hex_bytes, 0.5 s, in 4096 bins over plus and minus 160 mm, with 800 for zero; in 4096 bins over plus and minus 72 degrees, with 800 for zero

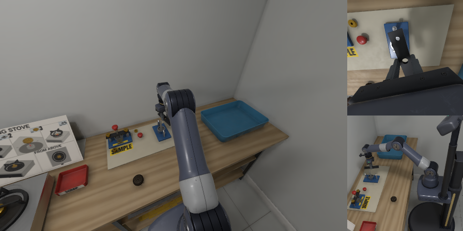R -58 592 676, 0 100 0, 80 0 60, 31. Base. Camera 759, 0 65 76, 100 0 0

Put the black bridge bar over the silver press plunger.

90B6E688180180893ACEB800800800
